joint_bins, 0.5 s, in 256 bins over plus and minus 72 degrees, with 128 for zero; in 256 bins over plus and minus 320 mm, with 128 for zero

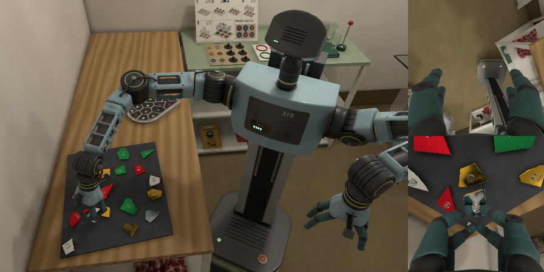R joints 99 64 -116 75 -86 61 107, 559 -463 73, 23 -3 -97, 11 99 -1, 10, tips 19 -13 130, 19 13 130, -19 7 128, -19 -6 128. L joints -22 130 37 114 -53 83 -48, 406 246 285, 0 0 -100, 0 -100 0, 112, tips 19 66 131, 19 -66 131, -19 -66 131, -19 66 131. Torso joints 673. Base. Camera 919 79 995, -66 -27 -70, -41 91 4

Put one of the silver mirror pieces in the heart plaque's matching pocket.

135 185 133 169 122 143 65 0 128 130 127 128 125 127 128 125 127 128 131 127 128 128 128 127 128 128 128 255 128 128 128 128 128 128 128 128 128 128 128 128 128 128 128 128
